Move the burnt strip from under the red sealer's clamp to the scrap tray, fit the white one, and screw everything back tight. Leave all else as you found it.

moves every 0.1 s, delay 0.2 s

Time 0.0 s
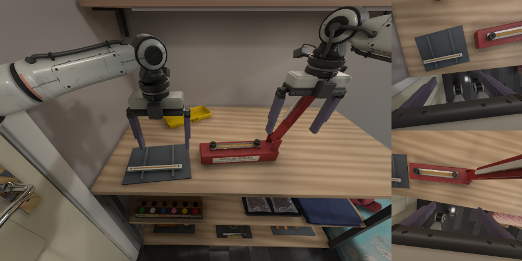C538 R576572345500600500600500502128e615516281 L478583338500600500600500502128e416525296 E499538

hold
B500500498
B500500492
B500500484
B500500476
R501500500 L501500500 B500500468
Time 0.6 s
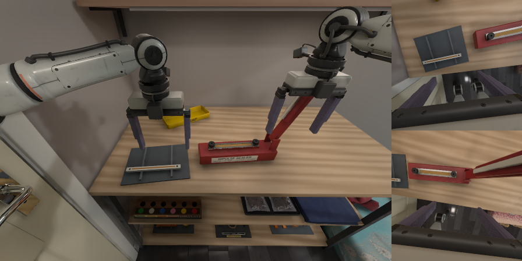C538 R576572345500600500600500502128e615516281 L478583338500600500600500502128e417525296 E499538

B500500460
R501500499 L501500500 B500500453
B500500447
R501500500 B500500441
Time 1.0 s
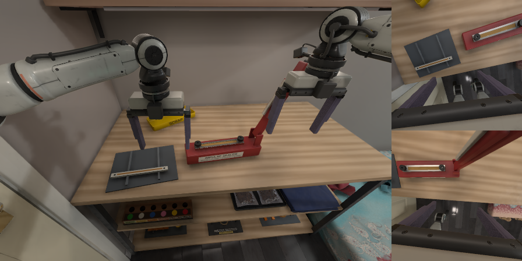C538 R576572345500600500600500502128e615516281 L479583338500600500600500502128e417525296 E499538

B500500436
L501500500 B501500431
R500500499 B501500427
B500500424
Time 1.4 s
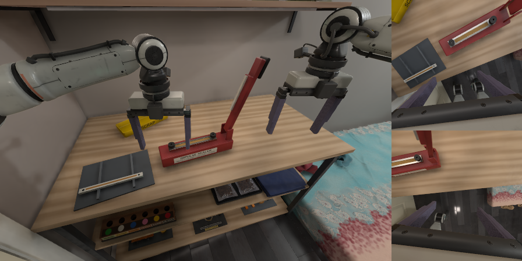C538 R576572345500600500600500502128e615516281 L479583338500600500600500502128e417525297 E499538

B500500421
B500500419
R501500500 B500500418
B500500418
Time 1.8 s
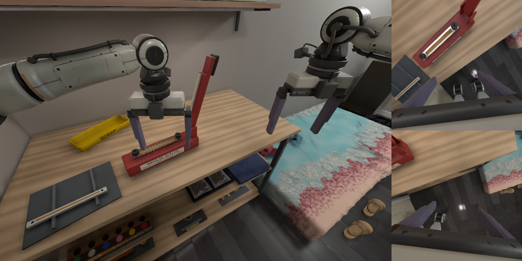C538 R576572345500600500600500502128e615516281 L479583338500600500600500502128e417525297 E499538

B500500418
B500500419
B500500422
R499500500 B501500425
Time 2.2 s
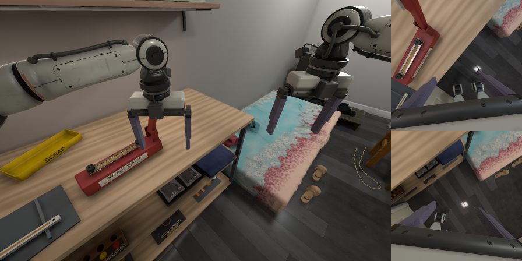C538 R577572344500600500600500502128e615516281 L479583338500600500600500502128e417525296 E499538

B501500428
B500500433
B500500438
B500500444
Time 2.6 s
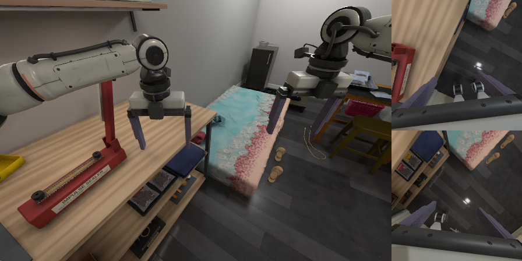C538 R576572344500600500600500502128e615516281 L479583338500600500600500502128e417525296 E499538

B500500450
B500500457
R499500500 L499500500 B500500464
B500500471
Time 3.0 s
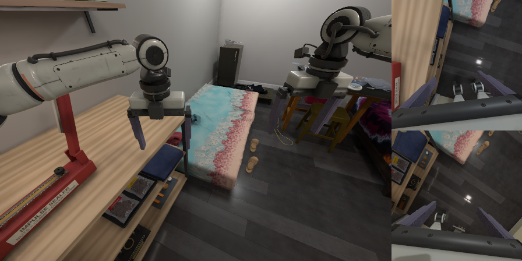C538 R576572345500600500600500502128e615516281 L479583338500600500600500502128e417525297 E499538

R499500501 L499500500 B500500479
B500500487
R499500500 L499500500
R499500500
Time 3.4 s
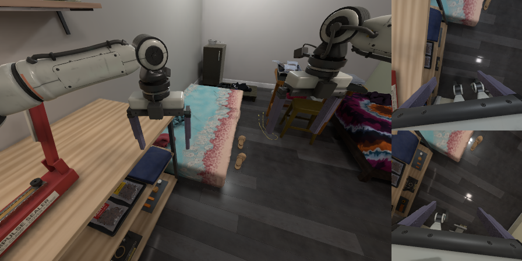C538 R576572345500600500600500502128e615516281 L479583338500600500600500502128e417525296 E499538

hold
hold
hold
R500500500 L488503492500513500460
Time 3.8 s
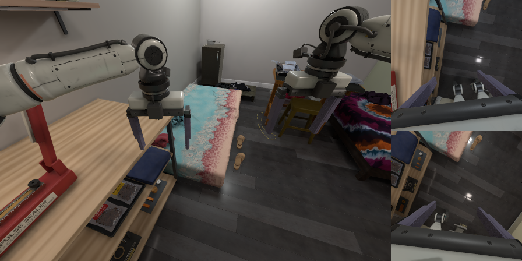C538 R576572345500600500600500502128e615516281 L478583338500600500600500502128e417525296 E499538

L474506483500527500460
L464509476500537500460
L460510473500542500460
L458510472499545500460e457508473
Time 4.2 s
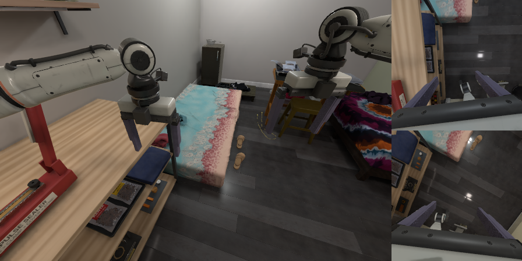C538 R576572345500600500600500502128e615516281 L469585331500600500595500468094e406528292 E499538

L457510471499546501460e461507471
L457511471500545501460e462508467
L458511471499545500465e464509464
L458510472499545500500e467507461
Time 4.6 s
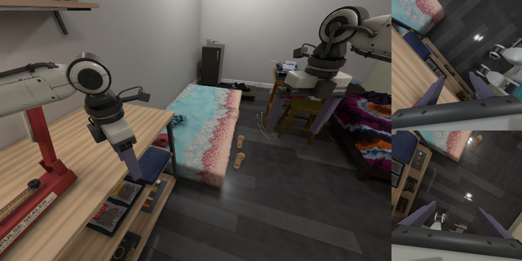C538 R576572345500600500600500502128e615516281 L451589319500600501553501415058e387532278 E499538

L457510472499546501500
L457511471500546501500
L458511471500545501500
L459510472499544501500
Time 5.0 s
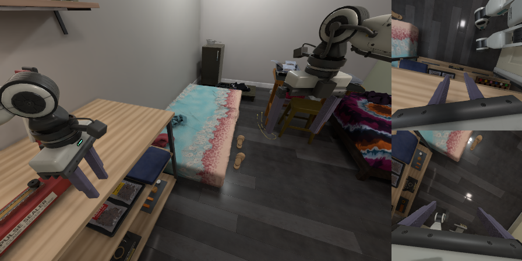C538 R576572345500600500600500502128e615516281 L432594306500600501488501401045e374536259 E499538

L462509475499542500500
L469507480500534500500
L478506485500524501500
L489503492499513501500
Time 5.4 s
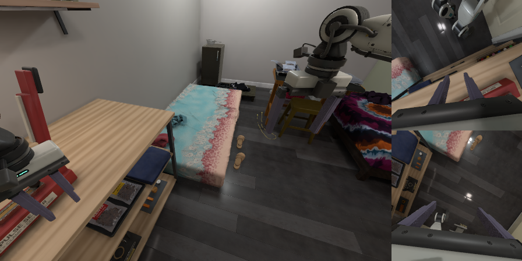C538 R576572345500600500600500502128e615516282 L416598295501600501434501425045e367537238 E499538

hold
hold
L500500500500500500500
hold
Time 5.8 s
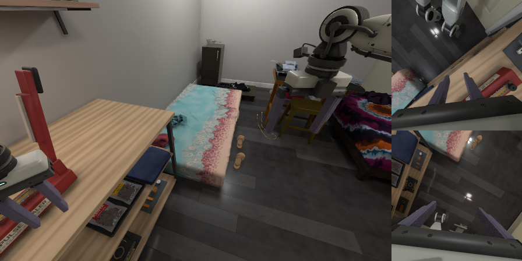C538 R576572345500600500600500502128e615516281 L413599293500600500426500433045e366538235 E499538

hold
B500500501
B504500507
B512500517
B520501530
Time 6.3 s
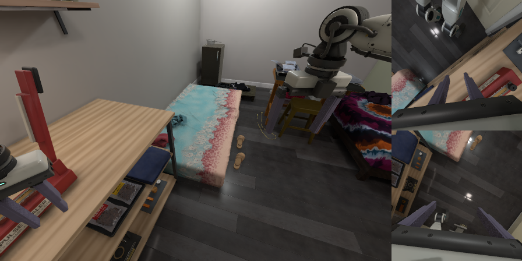C538 R576572345500600500600500502128e614516283 L413599293500600500426500433045e366538235 E499538

R499501502 L499501501 B528501542
R498500501 B535501552
B540502561
B544503568
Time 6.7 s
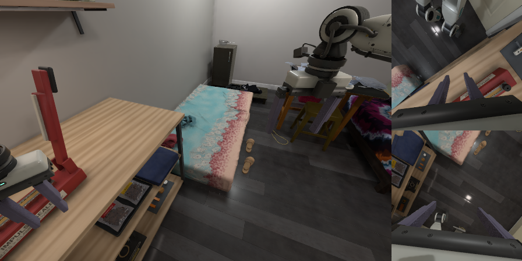C538 R576572345500600500600500502128e613516286 L413599293500600500426500433045e366538234 E499538

R499500501 L499501500 B548503573
B550503576
B550504576
B549504574
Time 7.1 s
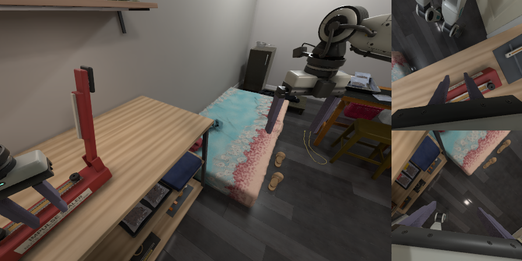C538 R575572345500600500600500502128e612516288 L413599293500600500426500433045e365538233 E499538

L499500499 B547503571
B543503566
B538502558
B531502549
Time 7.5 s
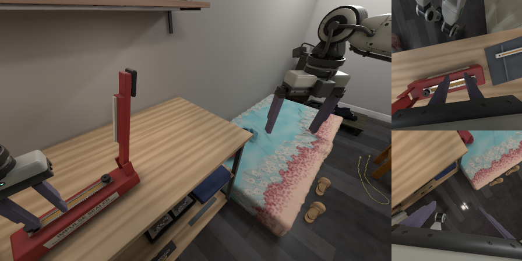C538 R575572345500600500600500502128e612516287 L413599293500600500426500433045e365538233 E499538

B524501538
L501499500 B517501526
R501500498 B509500514
R502500498 L501500501
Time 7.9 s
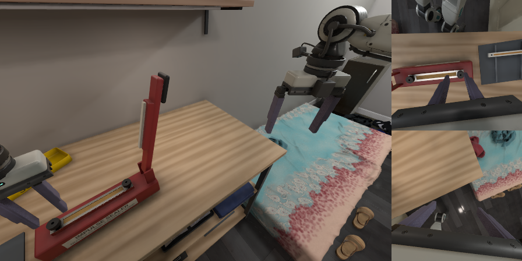C538 R575572345500600500600500502128e614515283 L413599293500600500426500433045e366538234 E499538

hold
hold
L500500500
hold
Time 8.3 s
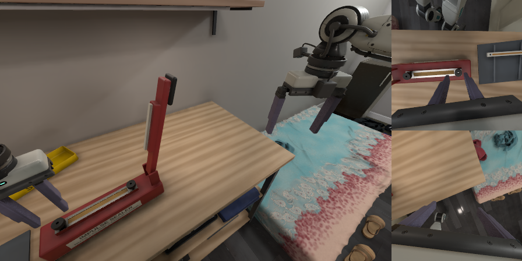C538 R576572345500600500600500502128e615516282 L413599293500600500426500433045e366538235 E499538

hold
E502500
E518503
E547509
E581515
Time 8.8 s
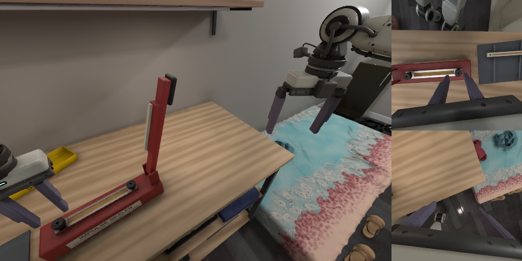C538 R577572344500600500600500502128e615516281 L413599294500600500425500434045e366538236 E499538

E607520
E617522
E610521
E585516
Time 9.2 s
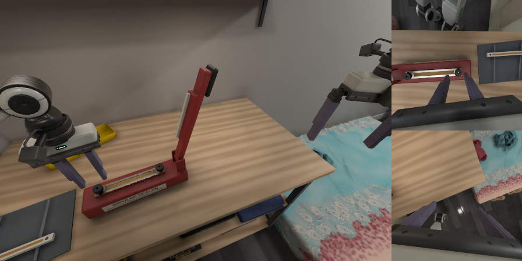C542 R610571314500600500595500468128e625514241 L440597321500600500407500463045e376536282 E519542

hold
hold
hold
hold
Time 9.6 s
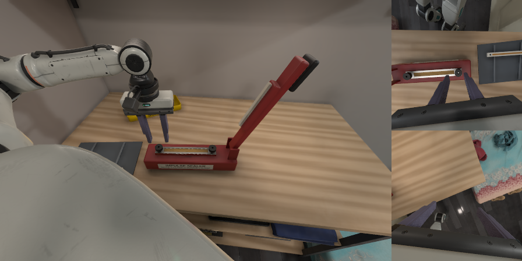C546 R632569273500600500578500437128e621513199 L474596338500600500400500497045e401535324 E539546

hold
hold
hold
L497513500500487500497
L495525500500476500500
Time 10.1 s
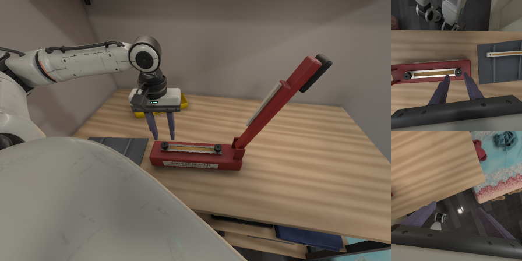C546 R633569271500600500577500436128e621513198 L476596339500600500400500498045e402535325 E540546

L496526500500481500500
L499520500500492500500
L500511500
L500503500500500500476
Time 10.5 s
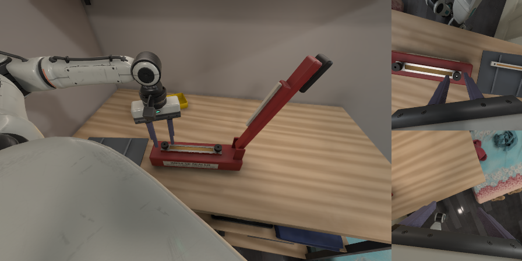C546 R633569271500600500577500436128e621513198 L474606338500600500404500473042e401536324 E540546

hold
hold
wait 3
L500500500501477500500
L500500500501454500500
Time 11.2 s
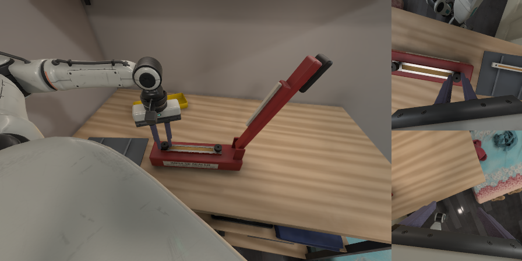C546 R633569271500600500577500436128e621513198 L474607338500600499404499473026e401536324 E540546

L500500500501446500500
L500500500501445500500
L500500500501445500500
L500500500501449500500
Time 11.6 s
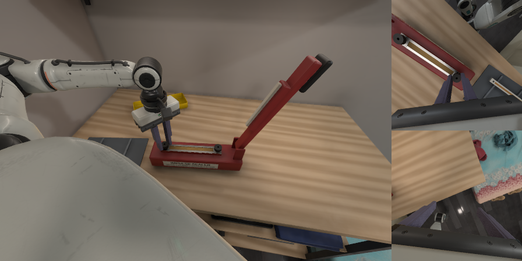C546 R633569271500600500577500436128e621513198 L474607338500600500439499421026e401537324 E540546

L500500500501468500500
hold
hold
L500500500501500500500
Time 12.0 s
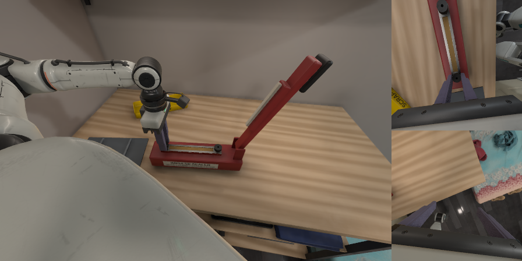C546 R633569271500600500577500436128e621513198 L474607338500600499494499400026e401537324 E540546

L500500500501500500510
L500500500501500500503
hold
hold
L498500499
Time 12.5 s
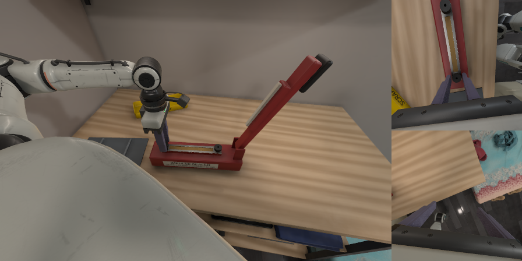C546 R633569271500600500577500436128e621513198 L474607338500600500494500400035e401537324 E540546

L490500498
L483500499
L486500501
L498500503
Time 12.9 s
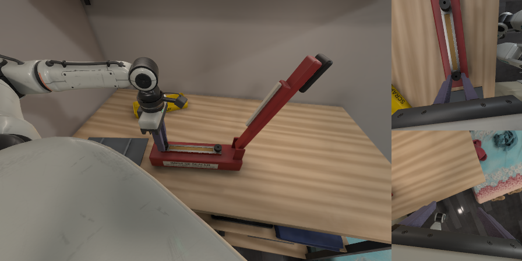C546 R633569271500600500577500436128e620513198 L471607338500600501494501400030e397536320 E540546

L519500503
L533500500
L525500498
L507500497
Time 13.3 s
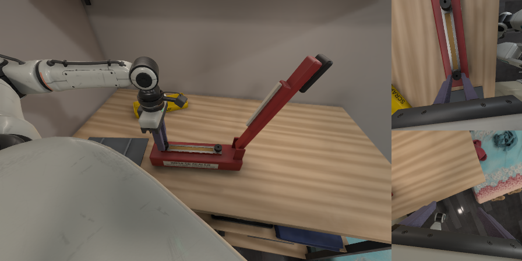C546 R633569271500600500577500436128e621513198 L477607339500600500494500400029e403537326 E540546

L482500497
L467499500
L474500502
L493500503
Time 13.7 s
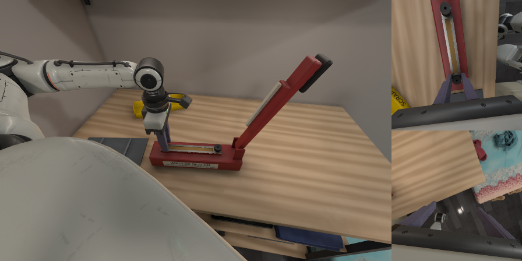C546 R633569271500600500577500436128e620513198 L472607338500600501494501400030e398536321 E540546

L518500503
L533500500
L526500498e521502520
L507500497
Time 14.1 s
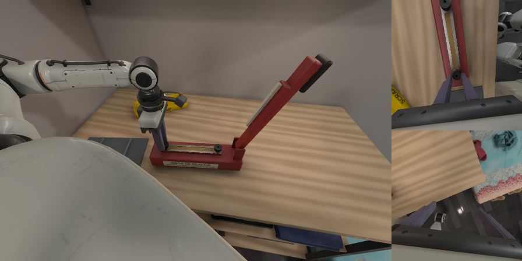C546 R633569271500600500577500436128e621513198 L476607339500600500494500400030e403537326 E540546

L482500497
L467500500
L474500502499500500500
L493500503
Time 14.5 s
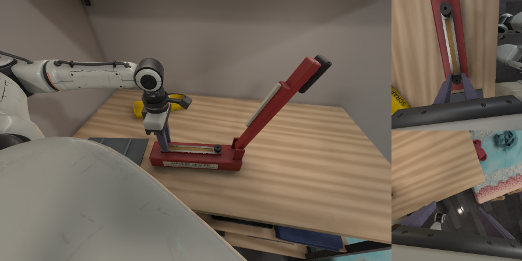C546 R633570271500600500577500436128e621513197 L472607338500600501494501400030e398536321 E540546

L518500503
L533500500
L526500498
L507500497
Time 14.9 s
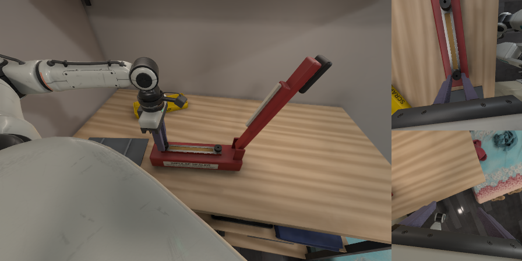C546 R633570271500600500577500436128e621513198 L476607339500600499494499400030e403537326 E540546

L482500497
L467500500
L474500502
L493500503
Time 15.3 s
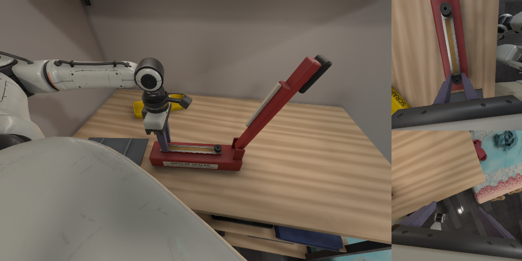C546 R633570271500600500577500436128e621513198 L472607338500600500494500400030e398536322 E540546

L518500503
L533500500
L526500498
L508500497
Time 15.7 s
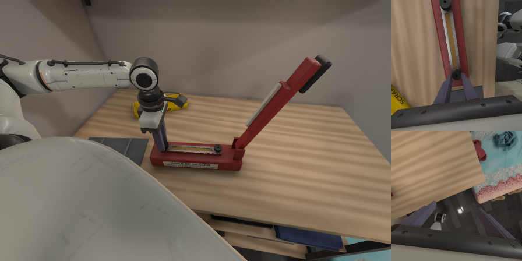C546 R633570271500600500577500436128e621513198 L476607339500600499494499400030e403537326 E540546

L482500497
L466499500
L474499502
L493500503
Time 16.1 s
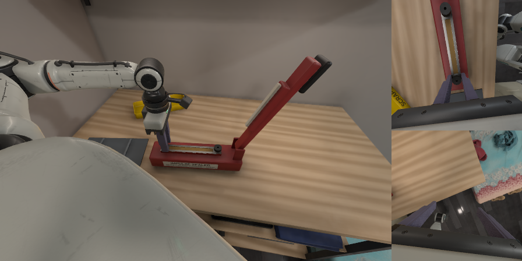C546 R633570271500600500577500436128e621513197 L472607338500600500494500400030e398536321 E540546

L518500503
L533500500
L526500498
L507500497
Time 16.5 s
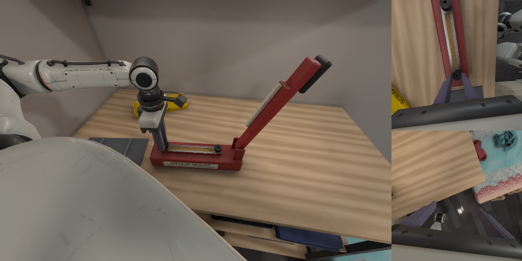C546 R633570271500600500577500436128e621513198 L476607339500600499494499400030e403537326 E540546

L482500497
L467500500
L474500502
L490500503
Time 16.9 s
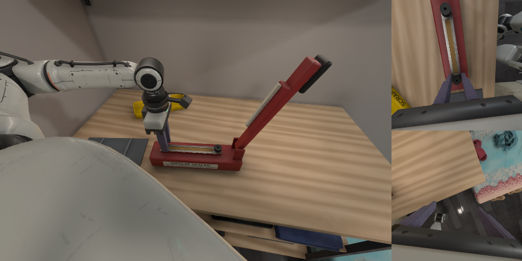C546 R633570271500600500577500436128e621513198 L472607338500600500494500400030e398536322 E540546

hold
L500500502
hold
hold
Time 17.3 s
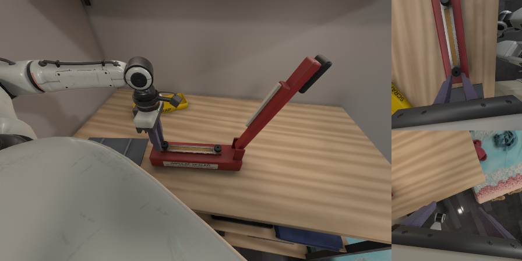C546 R633570271500600500577500436128e620513198 L469607339500600500494500400029e397536320 E540546

L519500499
L535500498
L528500498
L507500497
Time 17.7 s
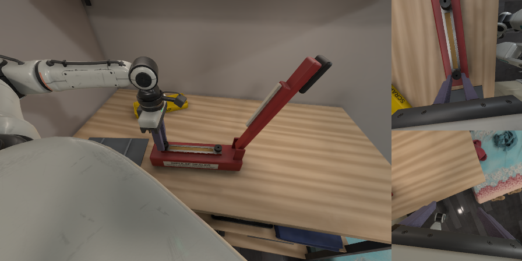C546 R633570271500600500577500436128e621513198 L477607339500600499494499400030e403538326 E540546

L481500497
L466500500
L475500502
L494500503
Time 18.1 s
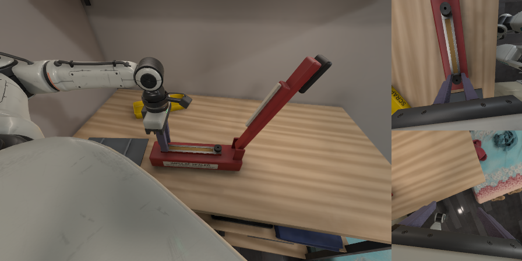C546 R633570271500600500577500436128e621513198 L472607338500600500494500400030e398536321 E540546

L519500503
L534500500
L525500498
L506500497
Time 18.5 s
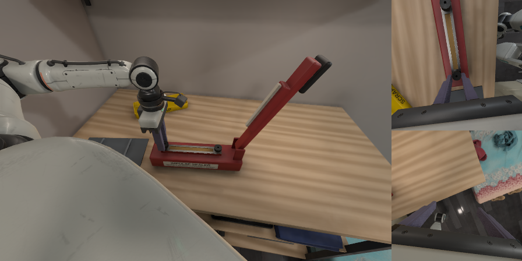C546 R633570271500600500577500436128e621513198 L477607338500600499494499400030e403538326 E540546

L481500497
L467500500
L475500502
L494500503
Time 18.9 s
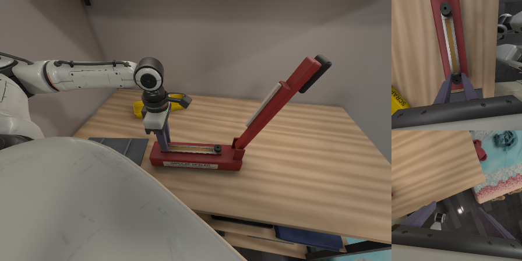C546 R633570271500600500577500436128e621513198 L472607338500600500494500400029e398536321 E540546

L518500503
L533500500
L525500498
L507500497
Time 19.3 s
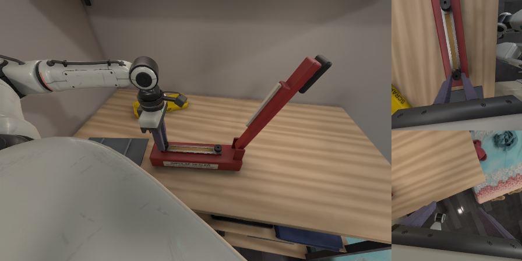C546 R633570271500600500577500436128e621513198 L477607339500600499494499400029e403538326 E540546

L482500497
L466500500
L474500502
L494500503
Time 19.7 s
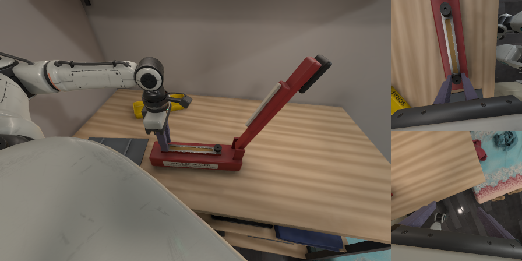C546 R633570271500600500577500436128e621513198 L472607338500600500494500400030e398536321 E540546

L519500503
L534500501
L525500498
L506500497
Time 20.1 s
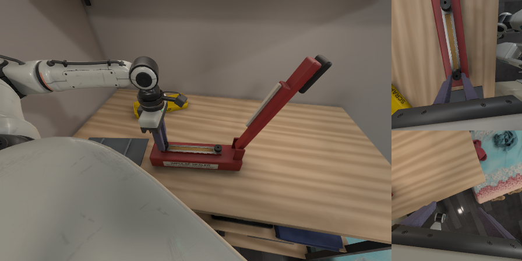C546 R633570271500600500577500436128e621513198 L477607339500600499494499400030e403538326 E540546

L482500497
L467500499
L474500502
L494500503
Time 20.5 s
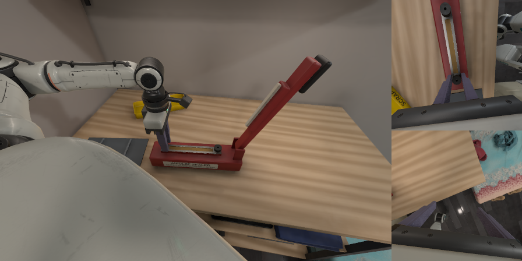C546 R633570271500600500577500436128e621513198 L472607338500600500494500400030e398536322 E540546

L519500503
L533500501
L525500498
L508500497
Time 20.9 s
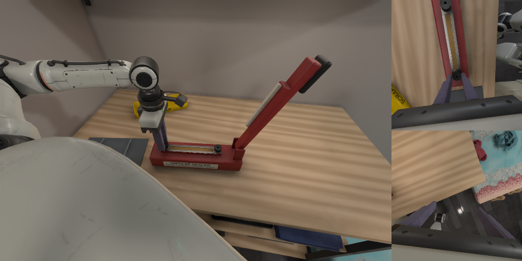C546 R633570271500600500577500436128e621513198 L477607339500600499494499400030e403538326 E540546

L491500496
L483499498
L487500500
L495500501
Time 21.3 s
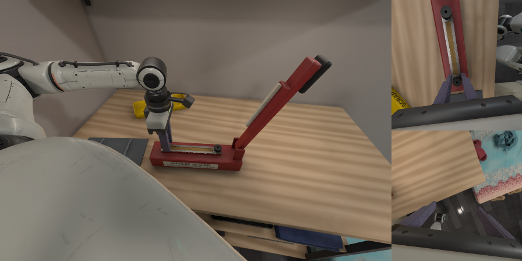C546 R633570271500600500577500436128e621513198 L475607338500600500494500400030e401538324 E540546

hold
hold
L500500501
L500500501500500500491
